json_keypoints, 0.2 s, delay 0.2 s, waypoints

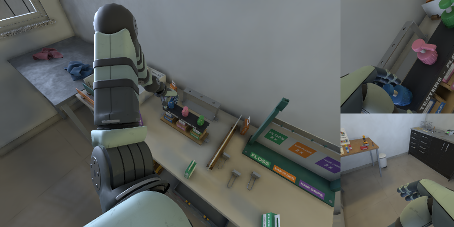R 468 -371 1325, 64 -26 -73, -57 -79 -21, 81, tips 13 -10 103, 18 89 104, 3 90 105, -11 90 102. L 381 522 945, -1 -1 -100, -99 -15 1, 55, tips 13 -5 105, 17 -73 106, 3 -73 105, -11 -74 102. Base. Head 58 50. Camera 93 68 1517, 34 54 -77, 85 -53 0
{"right": {"points": [391.6, -340.3, 1412.1, 496.4, -331.4, 1335.5, 439.2, -411.3, 1314.0], "thumb": [12.5, -10.3, 103.3], "index": [17.8, 89.0, 104.3], "middle": [3.3, 89.6, 105.3], "ring": [-10.6, 89.9, 102.2]}, "left": {"points": [382.7, 524.0, 1064.6, 344.3, 516.6, 945.1, 418.4, 527.9, 944.1], "thumb": [12.9, -5.3, 104.6], "index": [17.4, -73.0, 105.7], "middle": [3.5, -72.9, 105.1], "ring": [-10.6, -73.6, 101.8]}, "base": [0.0, 0.0, 0.000], "head": [1.014, 0.873]}

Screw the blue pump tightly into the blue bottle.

{"right": {"points": [392.2, -341.0, 1411.7, 497.1, -331.9, 1335.2, 439.9, -411.8, 1313.6]}, "left": {"points": [385.4, 522.4, 1064.6, 363.3, 491.8, 945.4, 403.8, 549.8, 943.9], "thumb": [12.9, -9.3, 104.6], "index": [17.4, -71.0, 105.7], "middle": [3.5, -68.9, 105.0], "ring": [-10.6, -69.6, 101.8]}, "base": [0.0, -0.1, 0.000]}
